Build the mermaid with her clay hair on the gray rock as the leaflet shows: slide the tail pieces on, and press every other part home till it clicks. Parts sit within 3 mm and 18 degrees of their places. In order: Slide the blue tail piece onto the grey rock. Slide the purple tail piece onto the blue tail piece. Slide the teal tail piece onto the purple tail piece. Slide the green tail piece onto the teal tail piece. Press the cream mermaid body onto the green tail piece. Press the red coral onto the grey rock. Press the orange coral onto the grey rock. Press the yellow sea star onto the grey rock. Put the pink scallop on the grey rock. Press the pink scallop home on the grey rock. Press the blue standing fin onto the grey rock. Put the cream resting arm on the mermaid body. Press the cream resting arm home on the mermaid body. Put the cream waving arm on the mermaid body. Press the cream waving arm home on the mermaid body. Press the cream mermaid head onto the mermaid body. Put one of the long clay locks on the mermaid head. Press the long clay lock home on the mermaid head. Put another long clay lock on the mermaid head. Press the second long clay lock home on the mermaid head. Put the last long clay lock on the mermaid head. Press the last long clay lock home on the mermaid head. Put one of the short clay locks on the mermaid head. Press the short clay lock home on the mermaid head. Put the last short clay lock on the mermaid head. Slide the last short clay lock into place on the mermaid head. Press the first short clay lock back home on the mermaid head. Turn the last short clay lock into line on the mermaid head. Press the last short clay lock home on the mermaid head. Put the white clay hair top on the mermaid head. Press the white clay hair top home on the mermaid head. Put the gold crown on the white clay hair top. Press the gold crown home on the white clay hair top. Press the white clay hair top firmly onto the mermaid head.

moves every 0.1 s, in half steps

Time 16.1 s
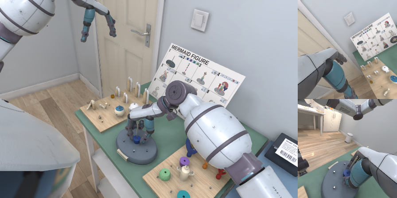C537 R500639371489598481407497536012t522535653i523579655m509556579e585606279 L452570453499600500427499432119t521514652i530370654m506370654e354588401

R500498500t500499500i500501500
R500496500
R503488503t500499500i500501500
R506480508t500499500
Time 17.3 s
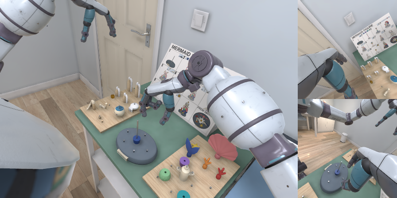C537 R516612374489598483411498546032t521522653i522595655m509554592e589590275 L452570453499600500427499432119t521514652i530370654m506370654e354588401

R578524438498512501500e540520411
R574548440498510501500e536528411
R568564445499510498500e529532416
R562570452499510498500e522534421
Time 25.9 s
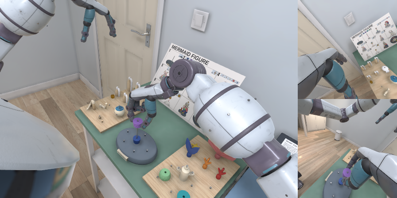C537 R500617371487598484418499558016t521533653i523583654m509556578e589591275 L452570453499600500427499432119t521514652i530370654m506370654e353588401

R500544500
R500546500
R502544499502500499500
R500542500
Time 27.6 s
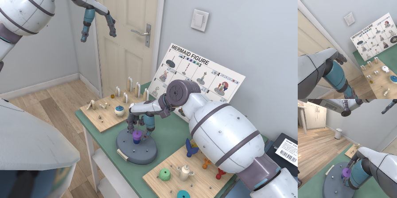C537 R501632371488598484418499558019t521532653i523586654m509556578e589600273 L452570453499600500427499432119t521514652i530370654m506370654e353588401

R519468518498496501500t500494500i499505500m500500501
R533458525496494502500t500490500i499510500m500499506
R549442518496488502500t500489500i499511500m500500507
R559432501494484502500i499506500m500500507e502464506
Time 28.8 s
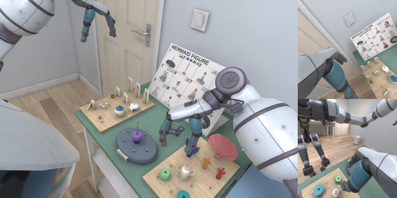C537 R533617344492594467403499524036t521519653i521596654m508555593e596595259 L452570453499600500427499432119t521514652i530370654m506370654e353588401

R540554415487478501500e515528444
R534562418489482500500e512530442
R527568425491484499500e509532444
R519570433494488501500e506532449
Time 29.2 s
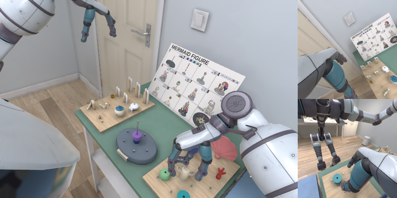C537 R540630328496592461401500511036t521519653i521596654m508555593e599601246 L452570453499600500427499432119t521514652i530370654m506370654e353588401

R508564447496492500500
R499552461
R493532479
R493520488
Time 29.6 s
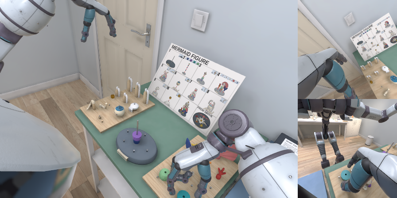C537 R540639320497592460400500509036t521519653i521596654m508555593e599606239 L452570453499600500427499432119t521514652i530370654m506370654e354588401

R496508495
R499504498
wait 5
R497500499
hold
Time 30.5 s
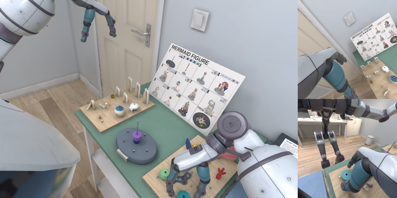C537 R539640320497591460400500509036t521519653i521596654m508555593e599607238 L452570453499600500427499432119t521514652i530370654m506370654e354588401

hold
hold
R500508500
R500514500
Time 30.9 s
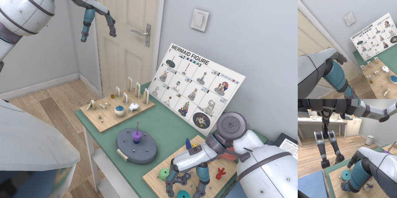C537 R539641320497591460400500509036t521519653i521596654m508555593e599607238 L452570453499600500427499432119t521514652i530370654m506370654e354588401

R500518500
R500516500
R500510500
hold
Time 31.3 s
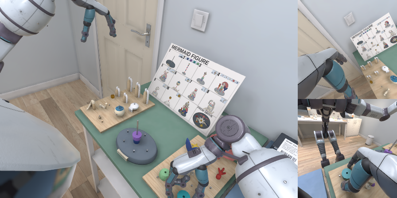C537 R539644320497591460400500509036t521519653i521596654m508555593e599609238 L452570453499600500427499432119t521514652i530370654m506370654e354588401

R500500500
hold
Rt500502500i500498500
Rt500505500i501495500
hold
Rt500504500i501495500
Rt500503500i500496500
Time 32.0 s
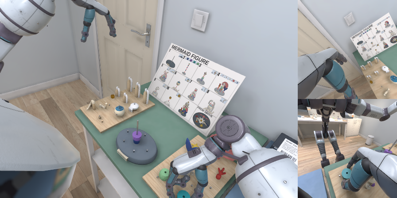C537 R539644320497591460400500509028t522524653i522591655m508555593e599609238 L452570453499600500427499432119t521514652i530370654m506370654e354588401

Rt500503500i500496500
Rt500503500i500496500
Rt500503500i500496500
Rt500504500i500496500
Ri501496500
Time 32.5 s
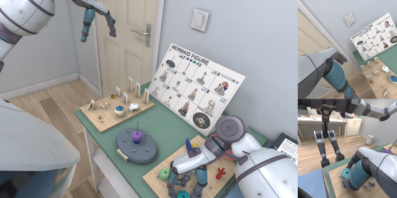C537 R539644320497591460400500509022t522528653i522586655m508555593e599609238 L452570453499600500427499432119t521514652i530370654m506370654e354588401

Rt500499500i500499500
Rt500502499i500497499
Rt500507499i500493499m500500496
Rt501511498i501490498
R500498500m500500496
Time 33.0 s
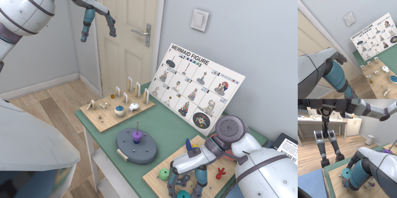C537 R539644320497591460400500509020t521529653i523585655m508555590e599609238 L452570453499600500427499432119t521514652i530370654m506370654e354588401

R500488500t501510498i501490498m500500496
R497476503500502500500m500500496
R486468517500508500500m500500496e502482514
R470464532500514500500m500500496e500480524
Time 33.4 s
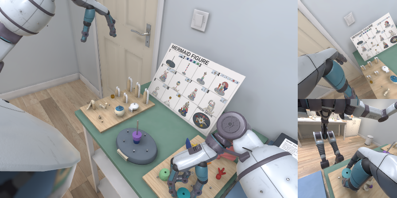C537 R538640321496591460401500511020t522530653i523584655m509555585e599607239 L452570452499600500427499432119t521514652i530370654m506370654e354588401

R460456548500524500500e498478531
R454448555500534500500m500500496
R454442559501542502500
R454438559501548502500m500501497
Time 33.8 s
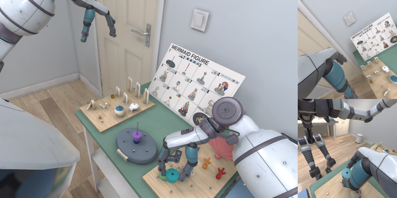C537 R529629332487591461405501533020t522530653i523585655m509555581e599602246 L452570453499600500427499432119t521514652i530370654m506370654e354588401

R454438559503552501500e504468509
R453438562503554501500e505462507
R453438564503554501500e504460509
R453440564503554501500e501460513
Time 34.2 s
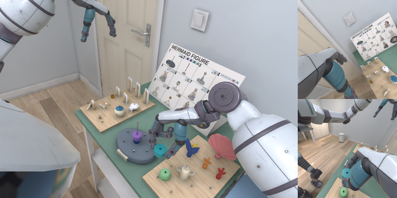C537 R518616346474591468424501565020t522530653i523585655m509556579e599595249 L452570453499600500427499432119t521514652i530370654m506370654e354588401

R454446565503550501500e500456520
R453450568503548501500
R449464570503542501500
R451478569504534500500
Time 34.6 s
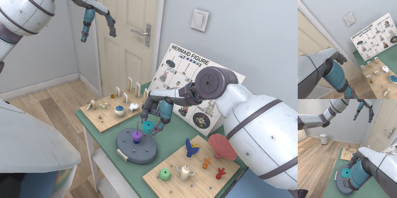C537 R508606360465591478449501586020t522530653i523585655m509556579e598585256 L452570452499600500427499432119t521514652i530370654m506370654e354589401

R458498559504522500500
R467510545502512499500e485490537
R478512529e490494526
R488506518e495498513
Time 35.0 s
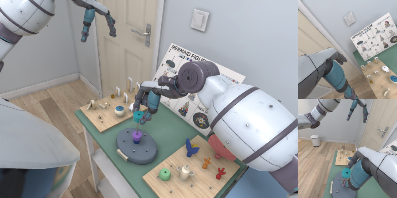C537 R501607370464591482458501591020t522530653i523585655m509556579e595583264 L452570453499600500427499432119t521514652i530370654m506370654e354588401

hold
R499502503
hold
hold
hold
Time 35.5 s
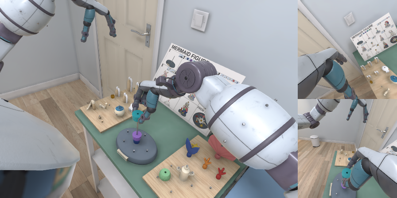C537 R500607371464592483458501591020t522530653i523585655m509556579e595583265 L452570453499600500427499432119t521514652i530370654m506370654e354588401

R500502500
R502506499
R502508499
R502510499
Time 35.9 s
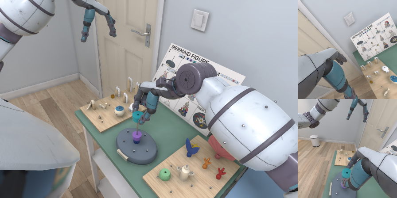C537 R500609371464592483458501591020t522530653i523585655m509556579e595584265 L452570453499600500427499432119t521514652i530370654m506370654e353588401

R500512500
R500512500
R500512500
R500512500
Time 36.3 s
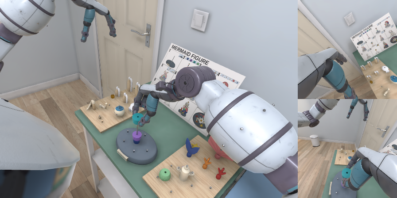C537 R500611371464592483458501591020t522530653i523585655m509556579e595585264 L452570453499600500427499432119t521514652i530370654m506370654e353588401

R500508500
hold
hold
R500514500
R500528500
